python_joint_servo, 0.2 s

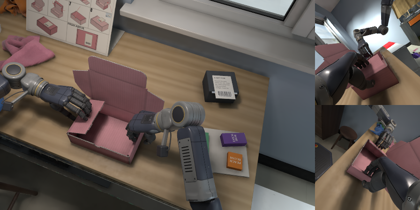R joints 38 51 -63 88 80 -88 -55, 456 -86 85, 1 2 -100, -5 100 2, 23, tips 15 28 124, 21 66 126, 4 66 125, -12 66 122, -28 69 110. L joints 65 52 -85 77 128 -75 -90, 446 137 83, 3 -62 -78, -4 78 -62, 52, tips 15 -13 125, 21 -82 125, 4 -79 125, -12 -81 122, -27 -83 109. Torso joints 529. Base. Camera 122 -223 807, 55 16 -82, 38 -92 8
right.servo_j([0.667, 0.897, -1.094, 1.543, 1.391, -1.542, -0.960])
right.gripper.move(0.023)
right.move_thumb(0.015, 0.028, 0.124)
right.move_index(0.021, 0.066, 0.126)
right.move_middle(0.004, 0.066, 0.125)
right.move_ring(-0.012, 0.066, 0.122)
right.move_little(-0.028, 0.069, 0.110)
left.servo_j([1.136, 0.913, -1.490, 1.350, 2.236, -1.305, -1.573])
left.gripper.move(0.052)
left.move_thumb(0.015, -0.013, 0.125)
left.move_index(0.021, -0.082, 0.125)
left.move_middle(0.004, -0.079, 0.125)
left.move_ring(-0.012, -0.081, 0.122)
left.move_little(-0.027, -0.083, 0.109)
torso.move(0.529)
base.move(0.000, 0.000, 0.000)

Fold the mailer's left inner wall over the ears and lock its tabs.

right.servo_j([0.658, 0.892, -1.108, 1.525, 1.376, -1.538, -0.964])
right.gripper.move(0.034)
right.move_middle(0.002, 0.086, 0.131)
right.move_ring(-0.012, 0.067, 0.122)
left.servo_j([1.088, 1.061, -1.570, 1.470, 2.104, -1.163, -1.392])
left.gripper.move(0.053)
left.move_index(0.021, -0.081, 0.125)
left.move_middle(0.004, -0.082, 0.126)
left.move_ring(-0.012, -0.082, 0.122)
torso.move(0.527)
